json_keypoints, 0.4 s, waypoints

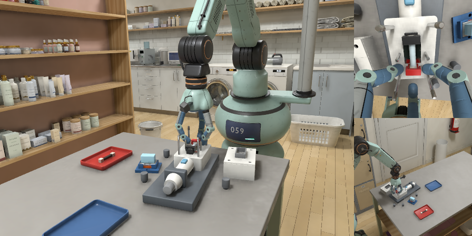R 437 -30 883, -3 -1 -100, -41 -91 2, 36, tips 0 -27 146, 23 13 147, -22 13 147. Base. Camera 1120 284 1145, -84 -47 -26, -48 88 -3
{"arm": {"points": [440.2, -29.1, 1003.3, 448.5, -4.6, 882.8, 425.2, -55.7, 883.9], "thumb": [0.0, -26.7, 146.4], "index": [22.7, 13.1, 146.8], "middle": [-22.0, 12.7, 146.7]}, "base": [0.0, 0.0, 0.000]}

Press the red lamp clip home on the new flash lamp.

{"arm": {"points": [441.8, -30.6, 1020.7, 452.2, -4.6, 900.6, 431.2, -56.7, 900.7], "thumb": [0.0, -27.3, 146.4], "index": [22.6, 12.9, 146.8], "middle": [-23.0, 13.7, 146.7]}, "base": [0.0, 0.3, 0.000]}
